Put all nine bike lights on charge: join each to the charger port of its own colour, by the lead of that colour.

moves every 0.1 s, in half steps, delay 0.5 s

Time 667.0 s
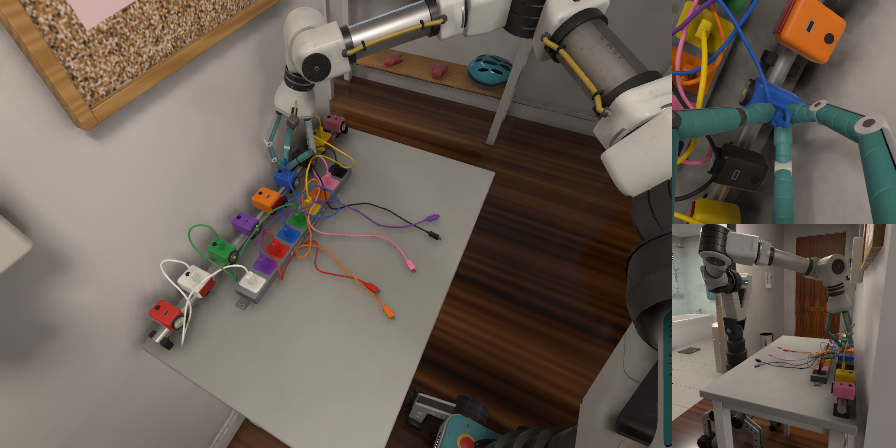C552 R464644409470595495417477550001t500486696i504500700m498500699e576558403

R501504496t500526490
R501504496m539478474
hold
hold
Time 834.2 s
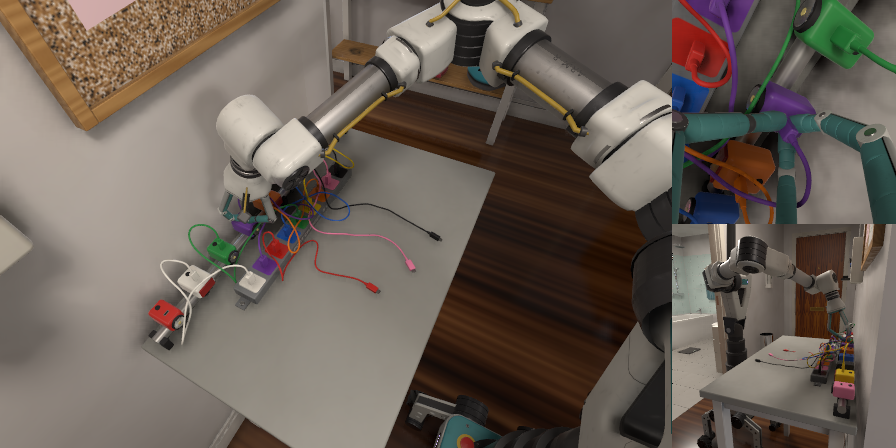C552 R446650372472594520416466542002t500496692i499509700m493507701e549562393

hold
Rt500527488
hold
hold
R507514495
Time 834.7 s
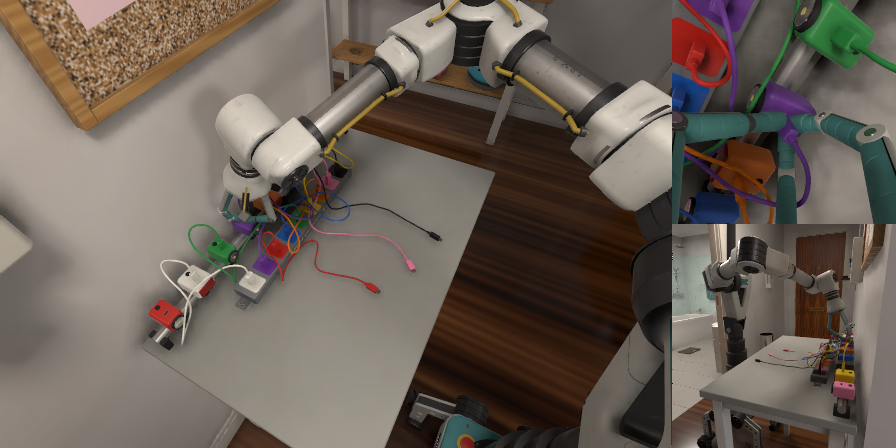C552 R446649372472594520416466542002t500496692i499508700m493507701e549562393

R506510497497498496500
R504508497497496496500
R504504499500494498500
R502502500500494498500
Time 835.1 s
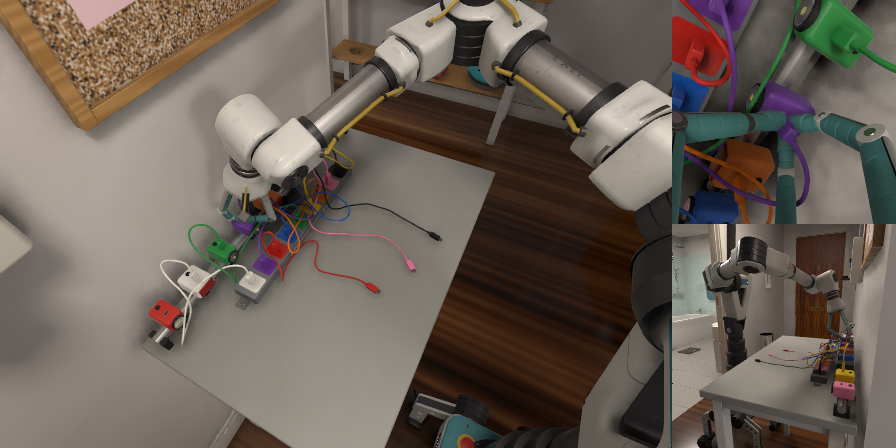C552 R446649372472594520416466542002t500495692i499508700m493506701e549562393

R502500500500494498500
hold
R502500498t500529486
hold
hold
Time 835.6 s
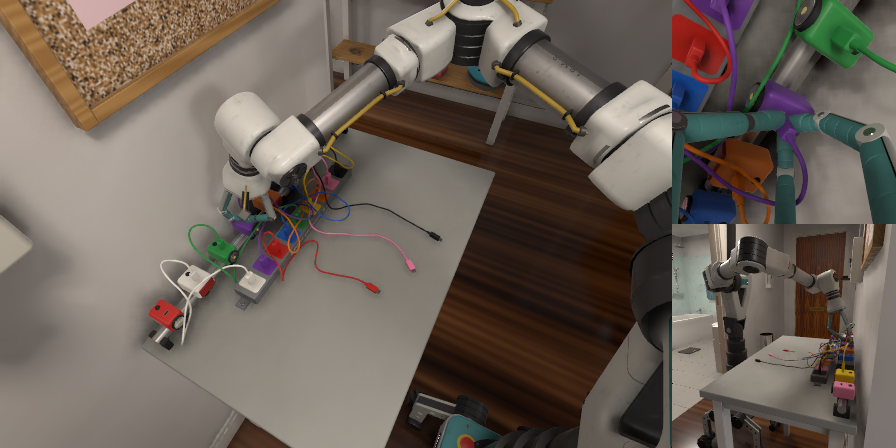C552 R446649373472594519415467540001t500495693i499507700m493505701e549562393

R502500498500500498500t500523491i457468467m549471467
R500500498497500496500t500516495i465473476m541476476
R498500500497500494500t500508499i474478484m532481484
R498502500497500494500t500504500i480482488m525485488
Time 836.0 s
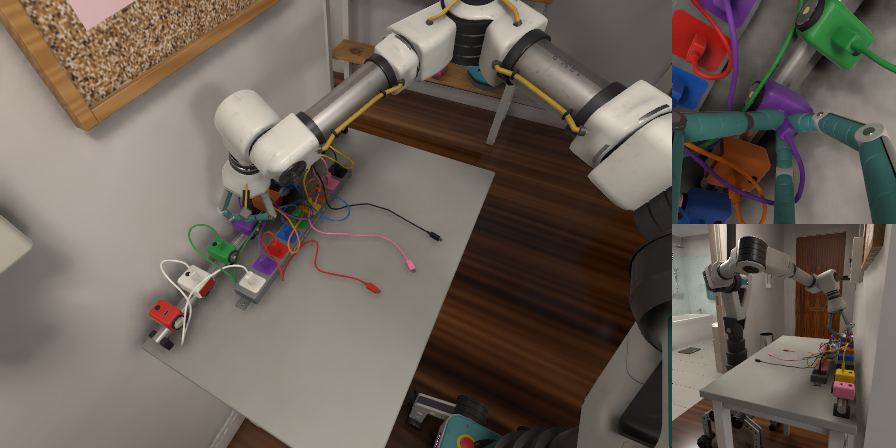C552 R446649373472594518413467538001t500494693i499506700m493504701e550562393

R498502500497500494500t500503501i484485491m521488490
R498504500497500494500t500502501i486487493m518490492
Rt500502501i488489494m516492493
Rt500503500i489491494m515494494
Rt500503500i489492495
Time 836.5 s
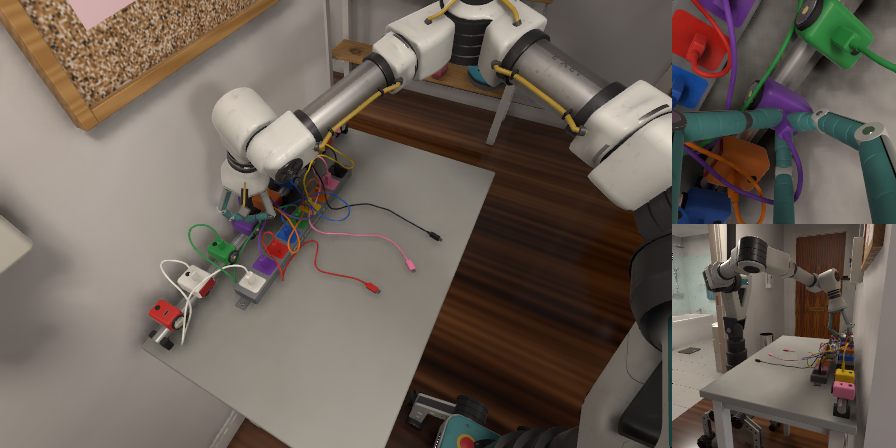C552 R445649373474595517413469538002t500491695i500505700m493503701e549562393

Rt500503499i490492495m514495495
Rt500502499m513495495
hold
R502502498t500502500i491493496m512496496
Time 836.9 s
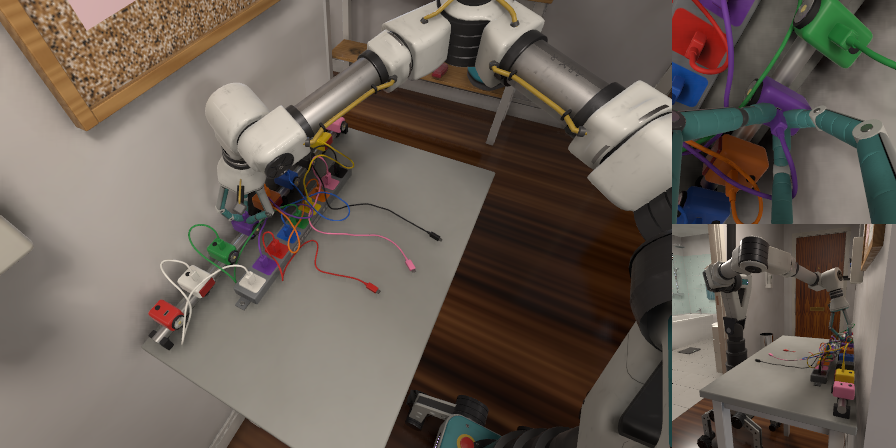C552 R445649373476596515412472539003t500486698i501503700m493501701e548562392

R502500498t500501500i492494496m511496496
R502498498
R501496496
R501494496t500501500
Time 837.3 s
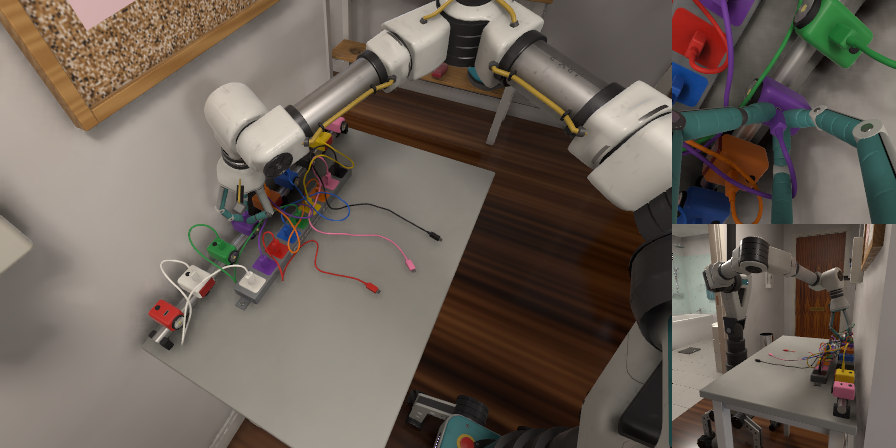C552 R445649373477596515412472539003t500485698i501502700m493501701e547562392

R499492496i493494497m510497496
hold
hold
Rm510497497
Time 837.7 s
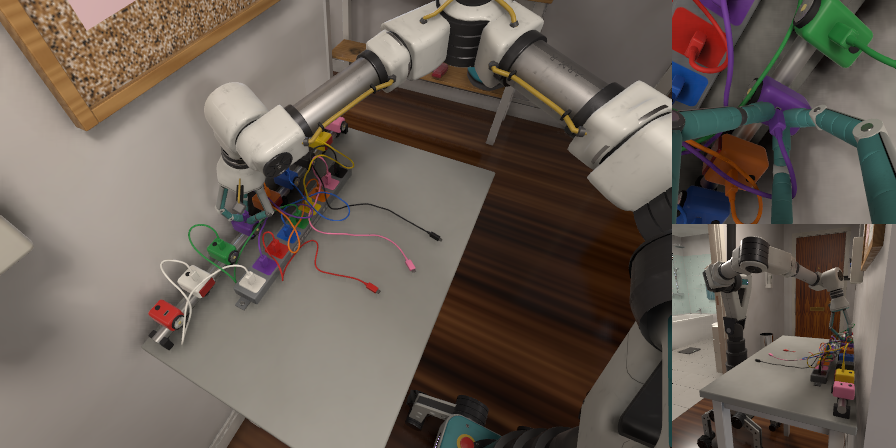C552 R445649373477596515412473539004t500485698i501502701m493501701e547562392

hold
hold
R501494496
hold
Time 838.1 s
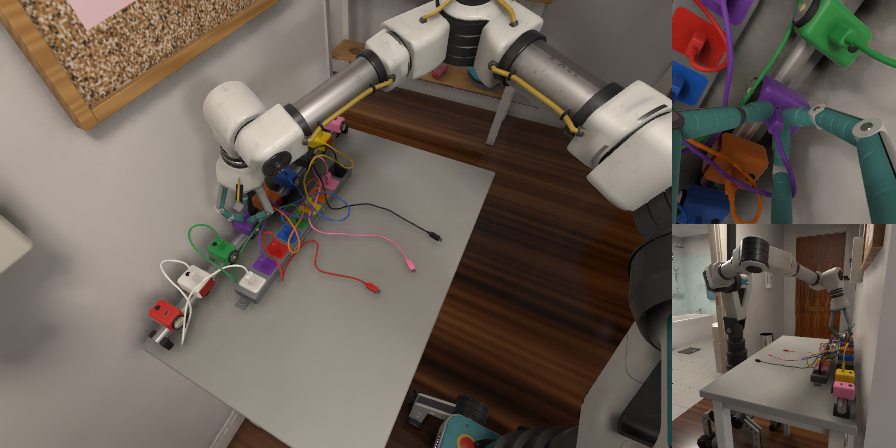C552 R445648373477596515412473539004t500484699i502502701m494501701e547562392

R501492496
hold
R502494498
Re498496498
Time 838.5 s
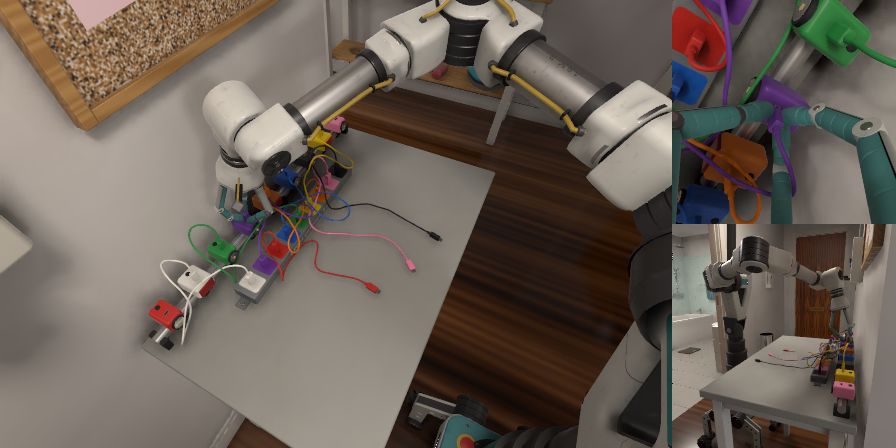C552 R445648373477596515412473539004t500483699i502501701m494501701e547561392

hold
R500496498
hold
hold
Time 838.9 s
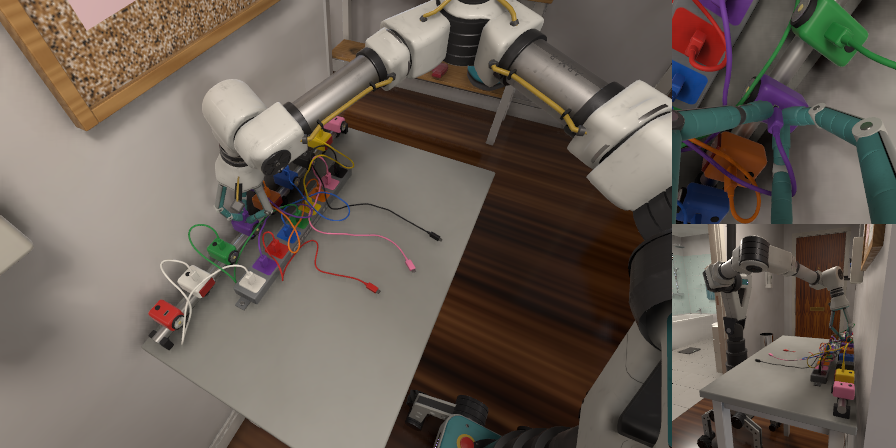C552 R445647373477596515412473539004t500483699i503501701m494501701e547561391

hold
Ri492496497
R502496498t500502500m509498497
hold
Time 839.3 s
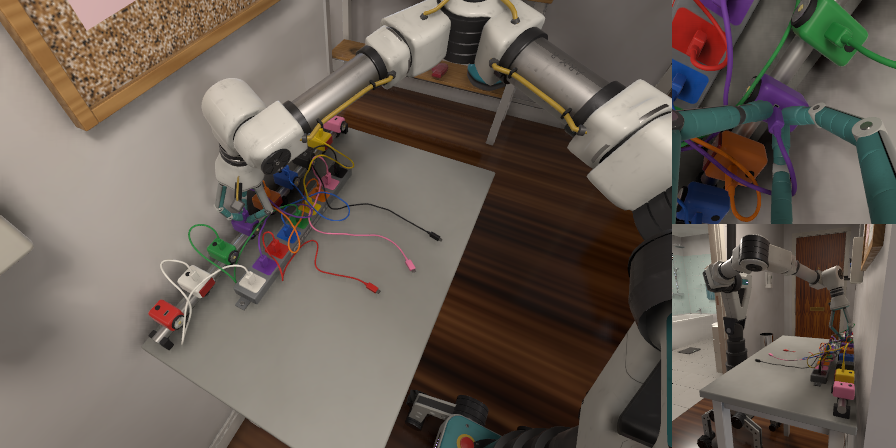C552 R445647373477596515412473539004t500483699i503501701m494500701e547560391

R502494498
hold
R500494498
hold
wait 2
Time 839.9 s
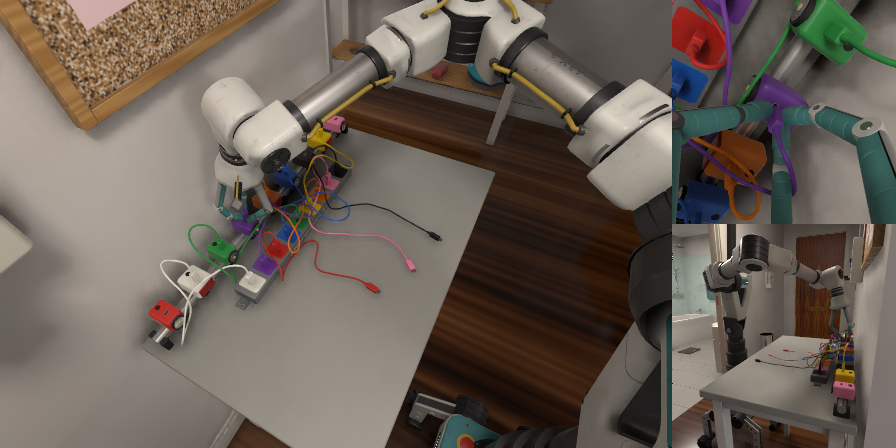C552 R445647373477596515412473539005t500483699i503501701m494500701e547560391

R501498494502500498500m508498497
R501500492503500493500
R499500492505500491500
R497502494505500491500
R498502498
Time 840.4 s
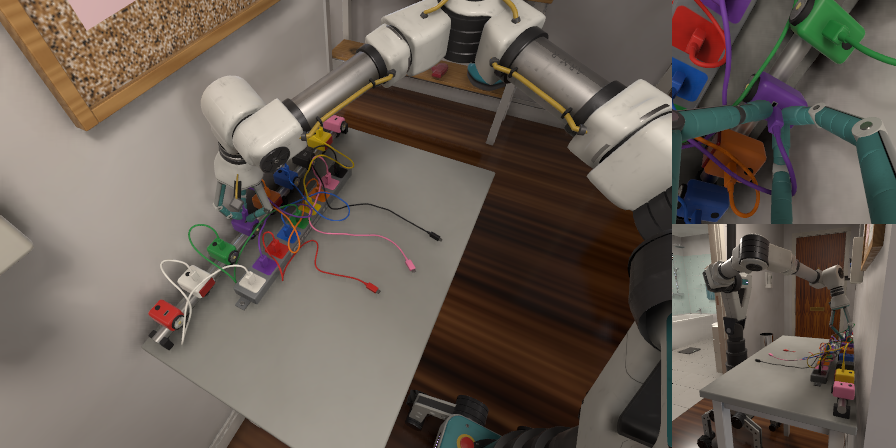C552 R445646373477596515412473539005t500483699i503501701m494500701e547560391

R500502500
hold
R500500500
R500500498
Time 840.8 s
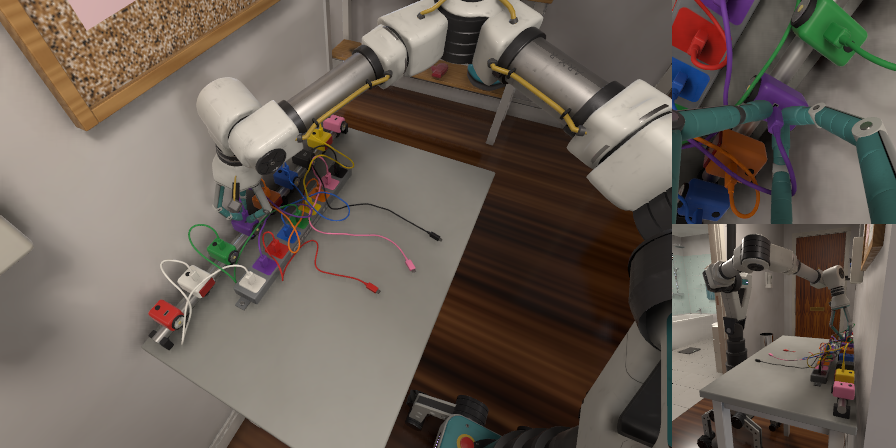C552 R445646373479596517411475539005t500483699i503501701m494500701e545560390

hold
hold
hold
hold
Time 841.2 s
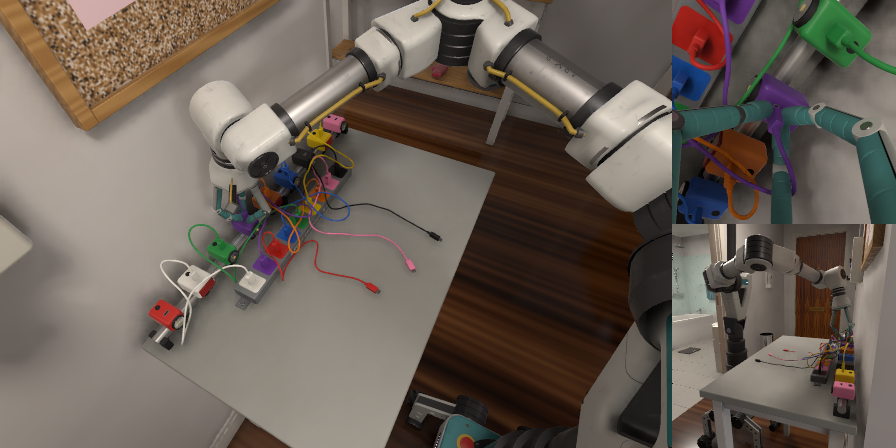C552 R444647373482597518411476538005t500483699i503501701m494500701e544560389

R502500498
hold
hold
R504498497
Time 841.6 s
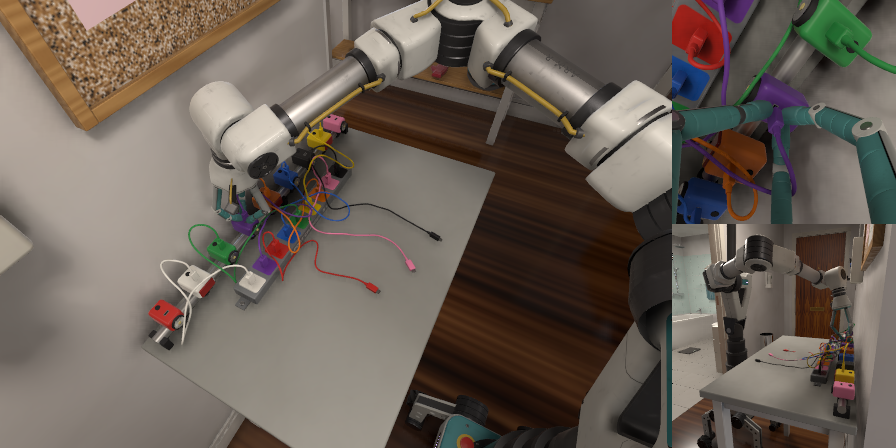C552 R444647373482597518411476538005t500483699i503501701m494500701e544560389

R503496495
hold
R503496495
R503498495
hold
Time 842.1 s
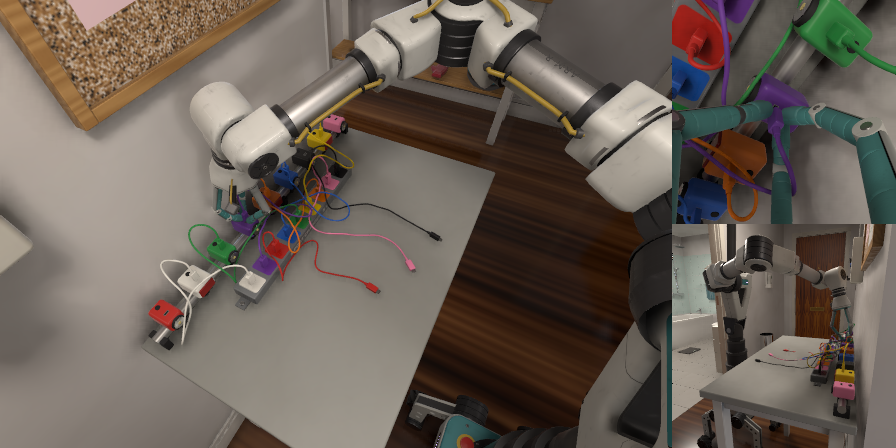C552 R444648373482597518411476538005t500483699i503501701m494500701e544560389

R501500496m509498497
R501502496
hold
hold
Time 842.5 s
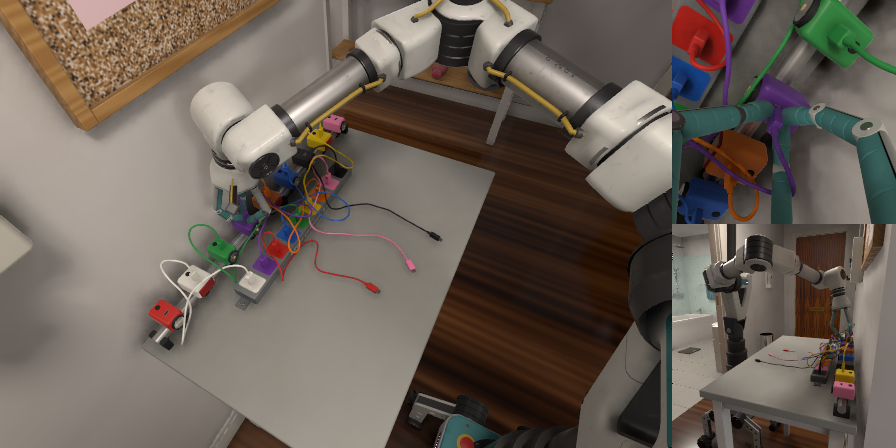C552 R445648373482597518411476538005t500483699i503501701m494501701e544560389

hold
R502498498
R502496498
R502492498i493496497m508498497
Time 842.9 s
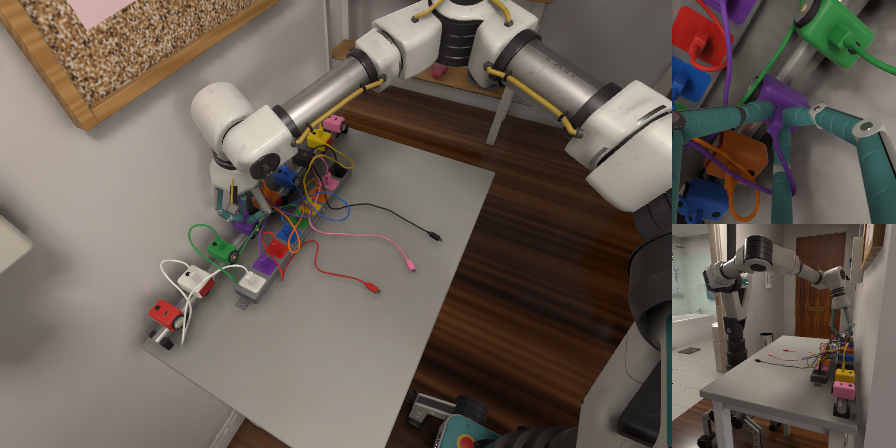C552 R445648373482597518411476538004t500483699i503502701m494501701e544560389

R500490498
R500488498
R500488498
hold
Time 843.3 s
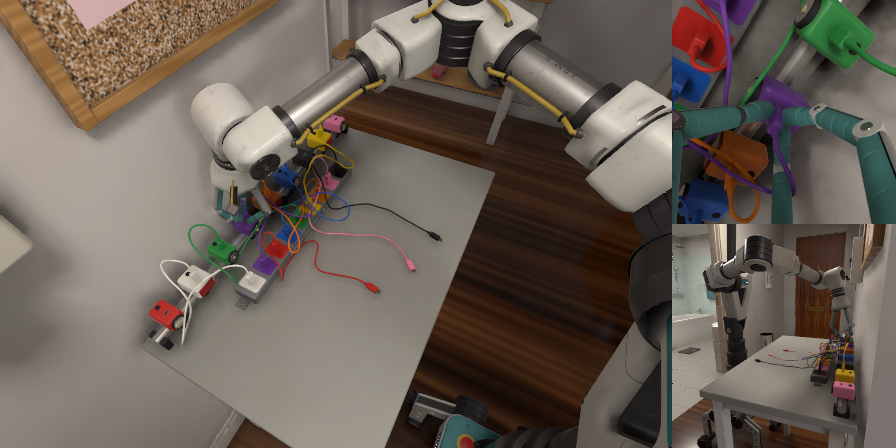C552 R445648373482597518411476538004t500483699i503502701m494501701e544560389

R500492498
hold
hold
hold
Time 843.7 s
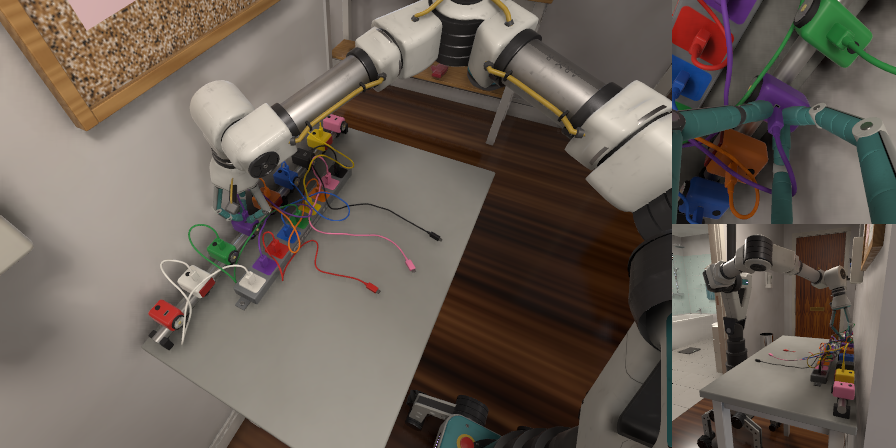C552 R445647373482597518411476538005t500483699i503501701m494501701e544560389

R502502498i492496497m509498497
R502506498t500503499i491495497m509497497
R504508497
R503506495i491495496
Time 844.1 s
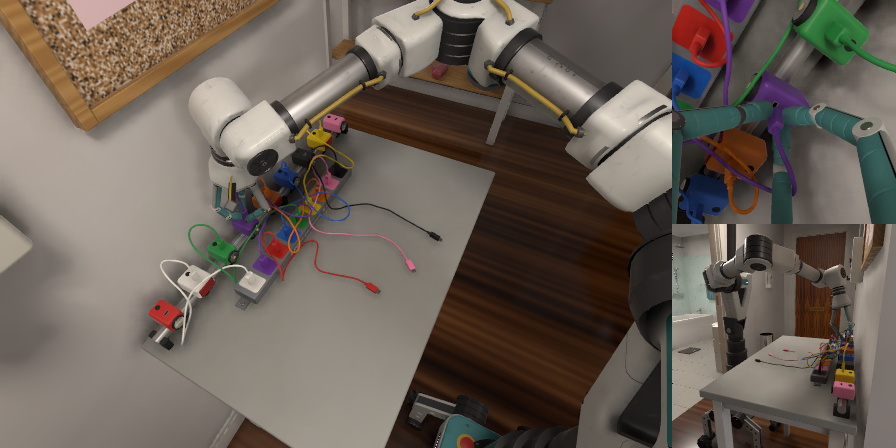C552 R444646373482597518411476538005t500483699i503501701m494501701e544559389

R501504496
R501502496
R502502498
R502500498
R500500498
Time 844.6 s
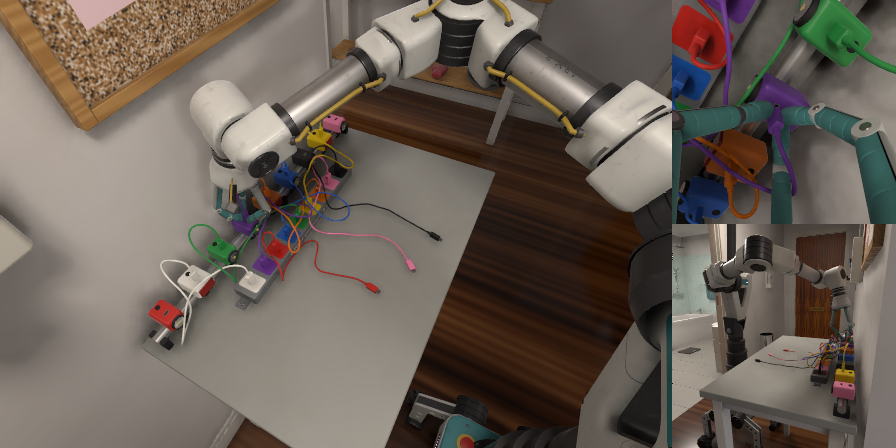C552 R445647373482597518411476538004t500483699i503501701m494500701e544560389

R496498501
R494498501
R492498503
hold
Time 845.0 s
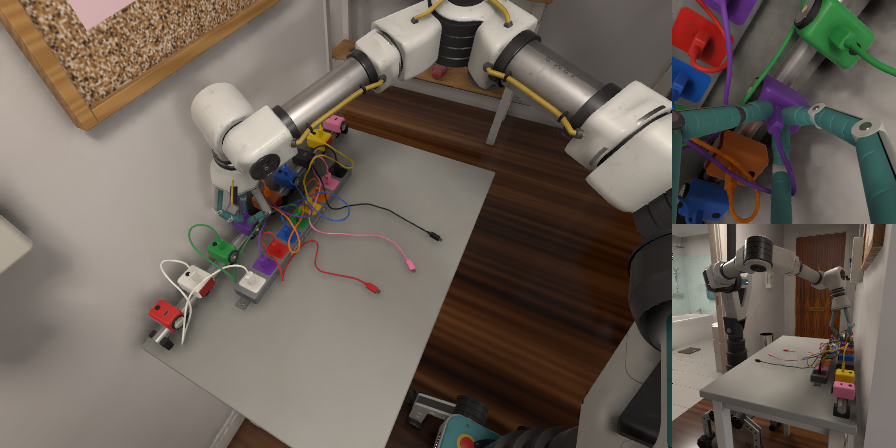C552 R445648373482597518411476538004t500483699i502501701m494500701e544560389

hold
R501498496
R505498495
R509496493e504492501
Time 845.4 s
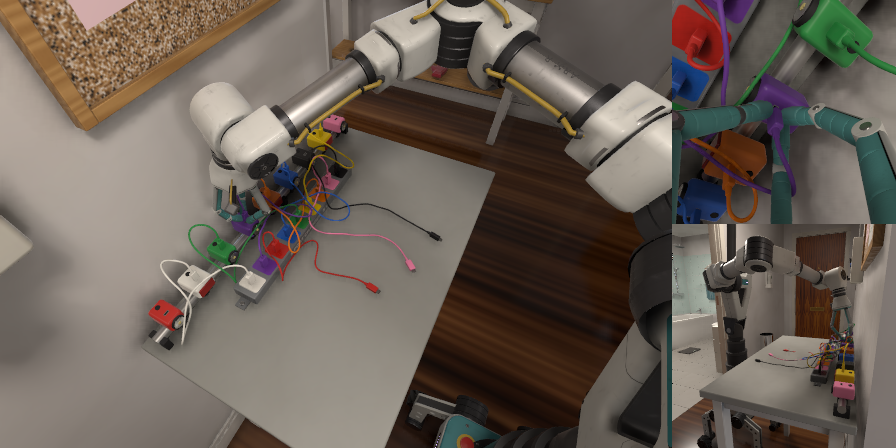C552 R444648373482597518411476538004t500483699i502501701m494500701e544561389

R511496492e504492501
Re504494501
Rm510497496
R500498498
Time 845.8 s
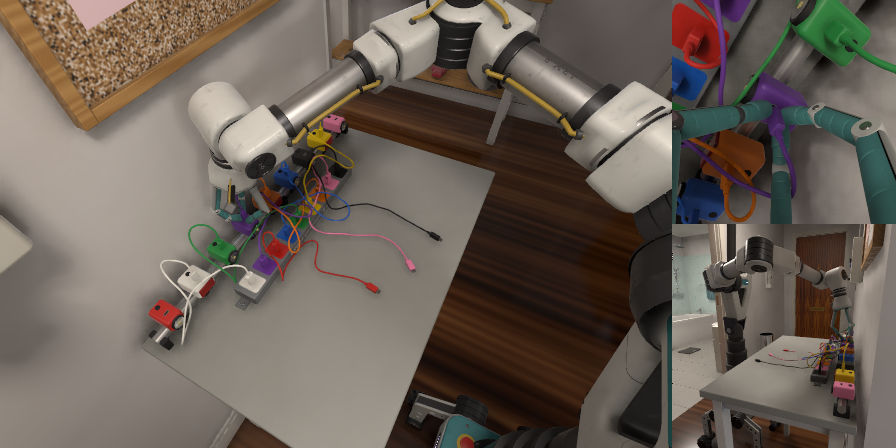C552 R444648373482597518411476538005t500483699i503501701m494500701e543561389

R494496501
R490496501
R492496501
R494496501
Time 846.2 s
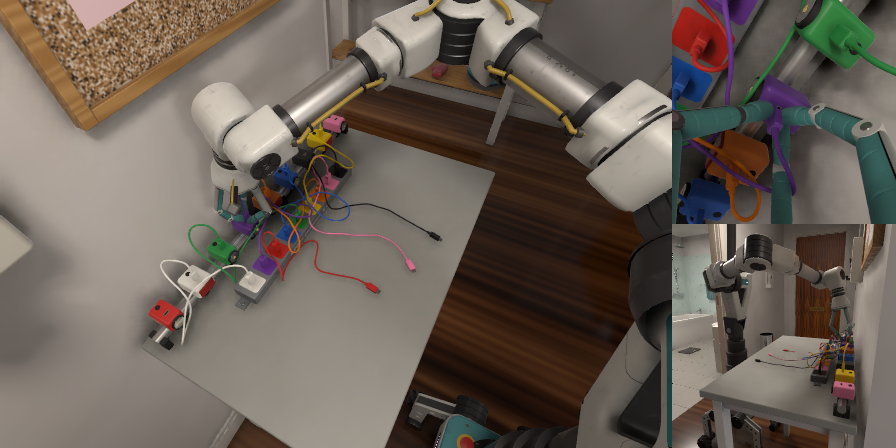C552 R445648373482597518411476538004t500483699i503501701m494501701e544559389

hold
R503496495
R507496493
R511496492
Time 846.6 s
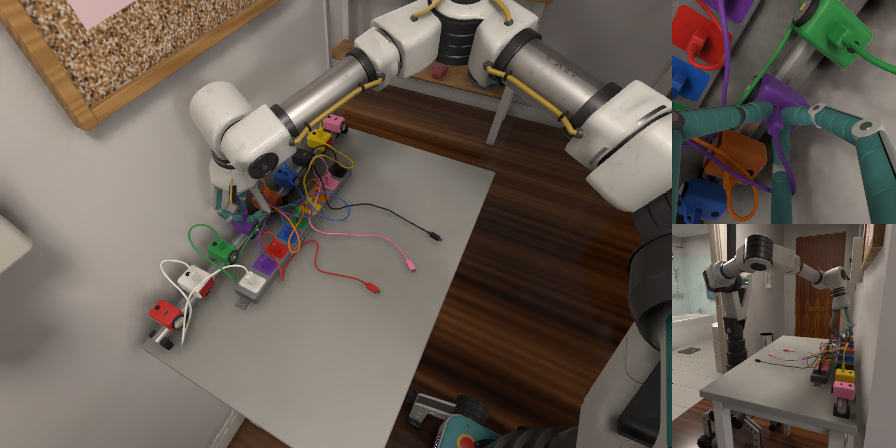C552 R444648373482597518411476538004t500483699i503501701m494500701e544559389

R511496492
hold
hold
R498496498
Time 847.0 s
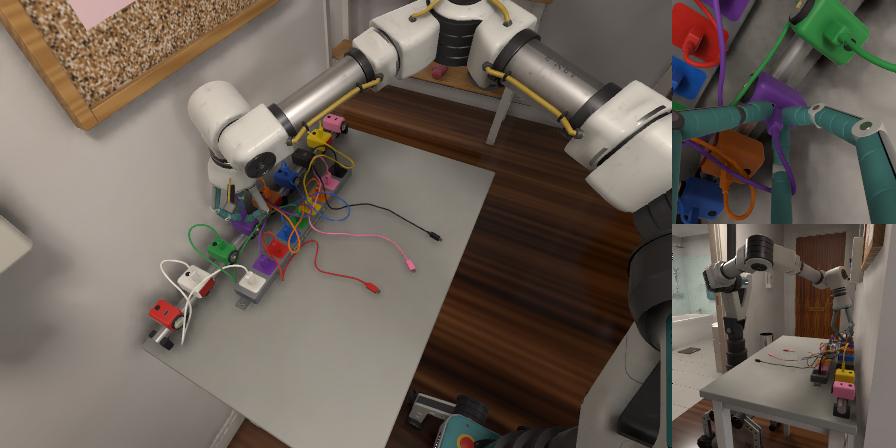C552 R444648373482597518411476538004t500483699i503501701m494500701e543559388

R496496501
R496496501
hold
hold
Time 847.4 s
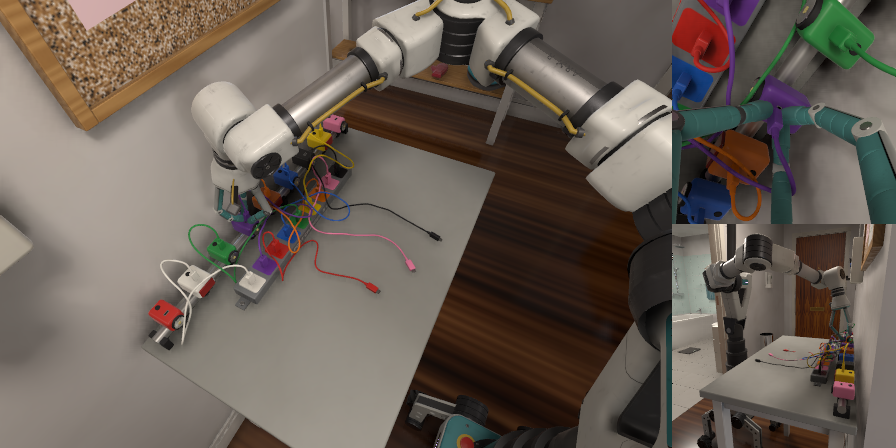C552 R445647373482597518411476538004t500483699i503501701m494500701e544559389

hold
R501490496t500507498i487493494m514495494
R503480495t500509497i484491492m517493492
R509464491m517493493
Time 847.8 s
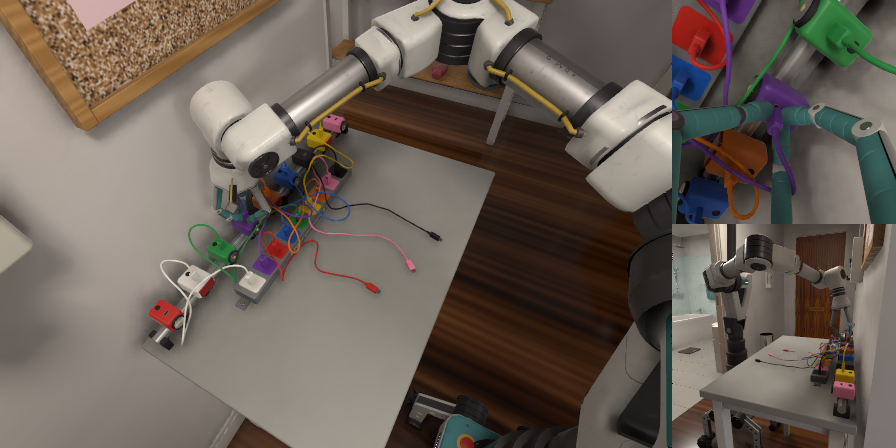C552 R444647373482597518411476538004t500483699i503501701m494500701e544559389

R516454486
R527444474
R537440464500502498500
R546444455497504492500e518466499
R549452450492508487500e509466495
R551466448487510482500
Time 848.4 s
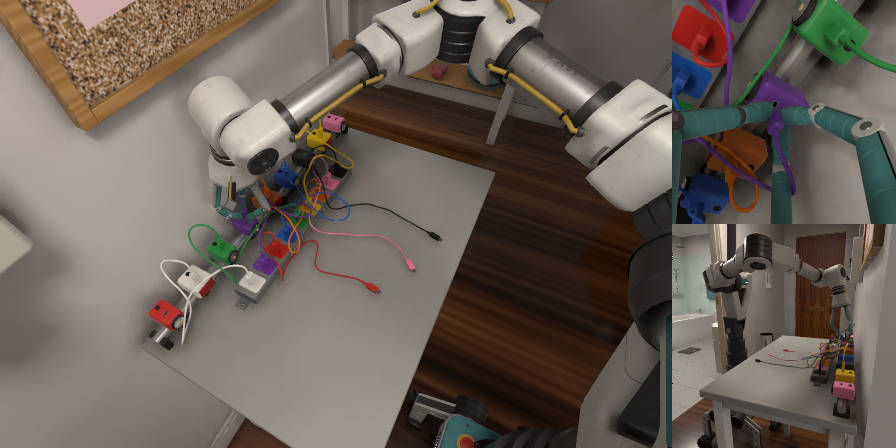C552 R445645373482597518411476538003t500484699i502501701m495500700e544558389

R553476448484514476500i484491493
R551488448482516472500
R551494448482516472500
R551506448480516471500
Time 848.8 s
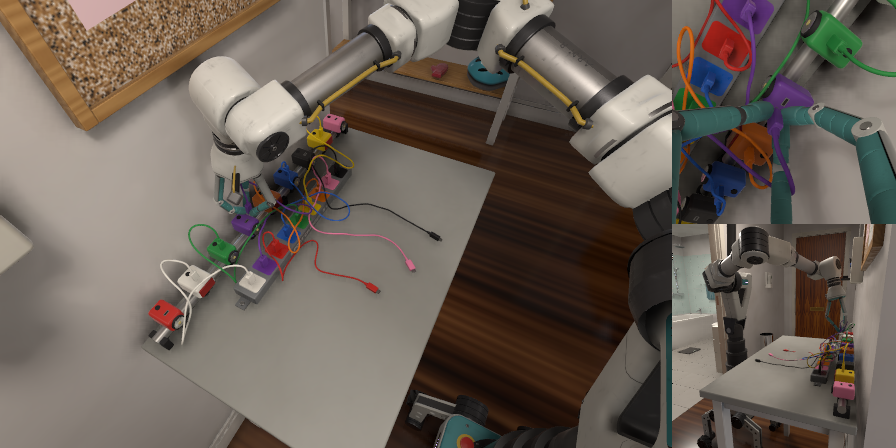C552 R450635368483597518411477539003t500484699i502501701m495500701e548553390

R551514450480516473500
R550522452480518473500
R550528452480518473500e490520501
R548534455478516475500e492526503
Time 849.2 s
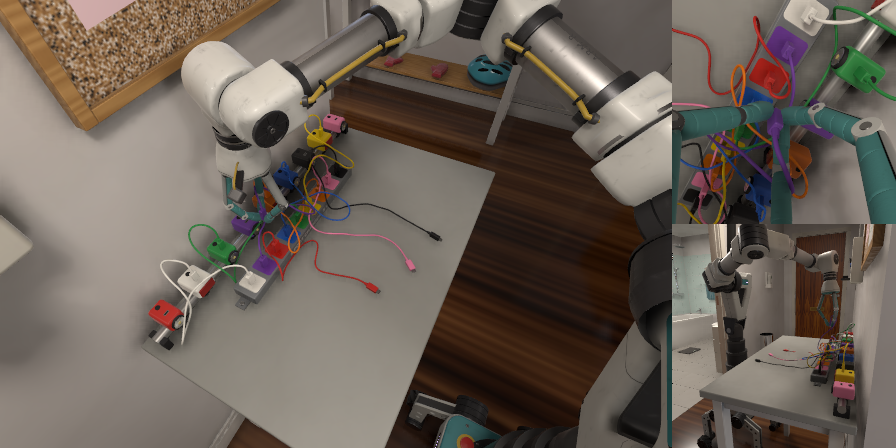C552 R460631359496599510412491547003t500484699i502500701m494500701e547549388

R546540457476516475500e495528505
R545546459476516475500e495542509
R541548462476516475500e493544507
R541552462476516477500
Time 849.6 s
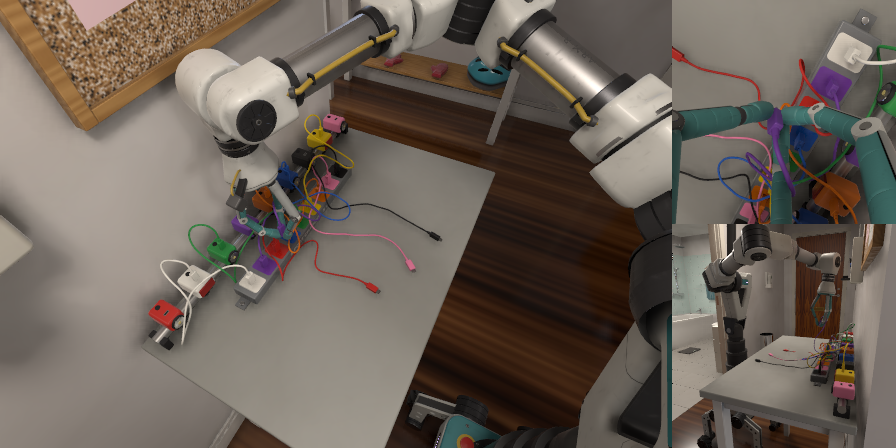C552 R470633350512599498417511555003t500484699i502500701m494500701e545551387

R540554466474518477500
R538556466475518479500
R536560469475518479500
R534562469475516479500
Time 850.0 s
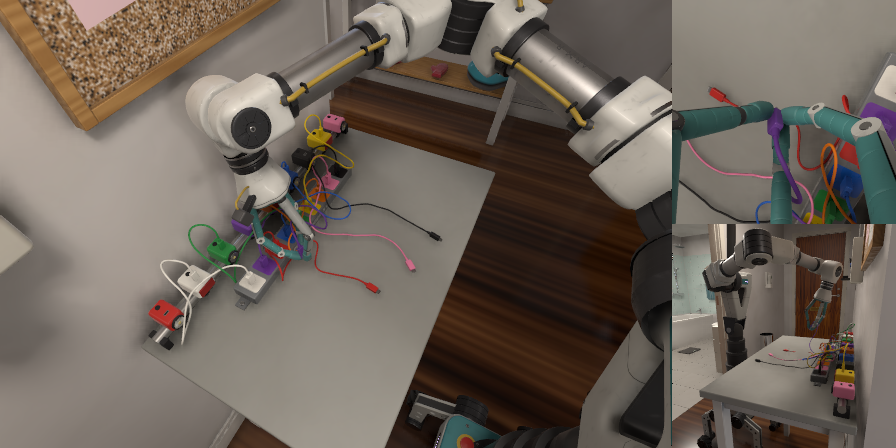C552 R479640342526595484426531560003t500484699i502500701m494500701e544555388

R534562469475516481500
R532558469478512485500
R530552471482510488500e505546505
R525542474489506492500
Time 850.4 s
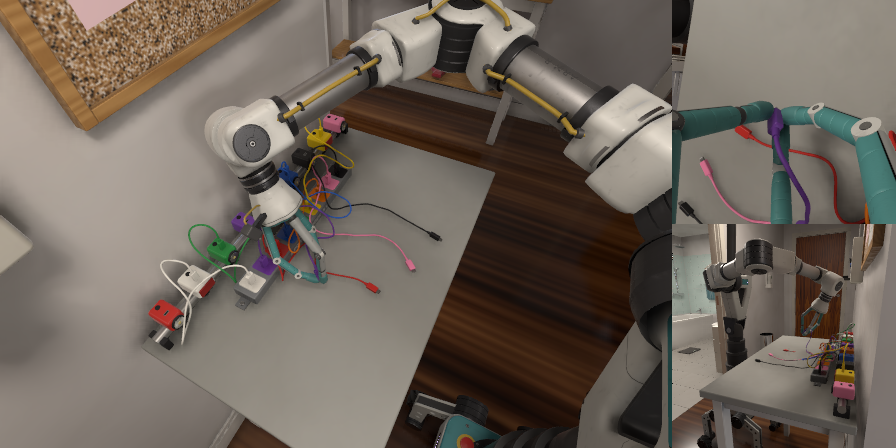C552 R486649335537587467438549561003t500484699i502500701m494500701e544564390

R519532479495504495500t500506498i488493494m513495495
R512518484498502498500t500502499i496498498m504498498
Rt500499500i501500500m499500500
Rt500499500i501501500m499501500
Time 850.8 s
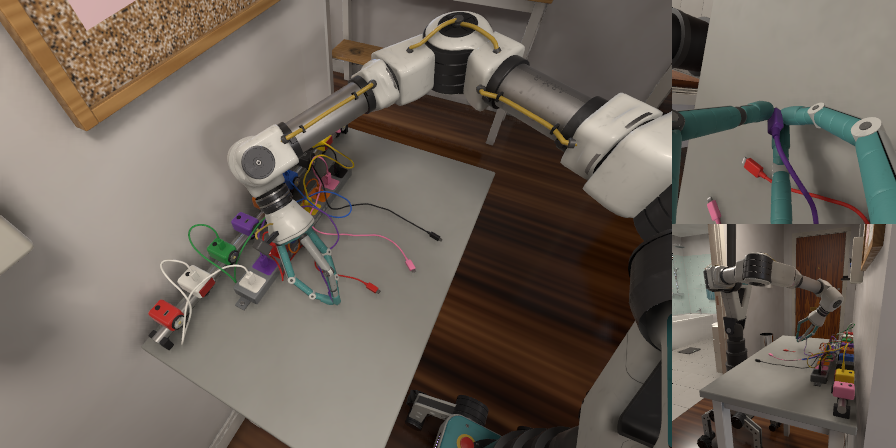C552 R493659329542577452450564558003t500484699i502500701m494500701e545575392

Rt500499500i501501500m499501500
Rt500498500i502501500m498501500
Rt500494500i505503499m495503499
Rt500492501i511506499m490508499
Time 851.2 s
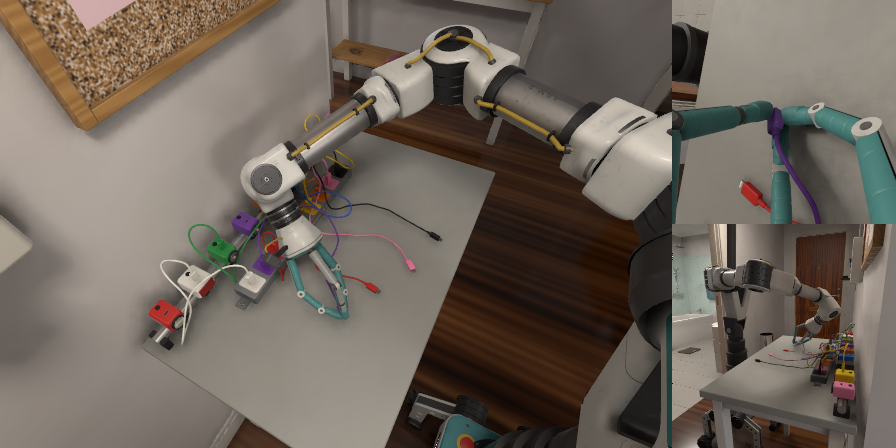C552 R496665325544572446454569556004t500483699i503501701m494500701e545579392

Ri511507499
Rt500499500
Rt500502500m499502500
R500498498t500503500m499502500
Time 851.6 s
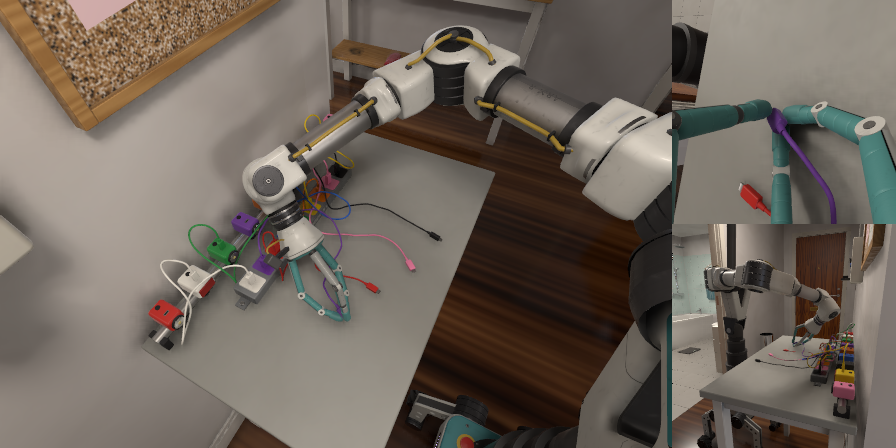C552 R496666325544572446454569556010t500480699i505503701m491502701e546579392

R500496498t500504500m500502500
Rt500504500i502502500
R500492498t500504500m500502500
R500486498t500502500i500501500
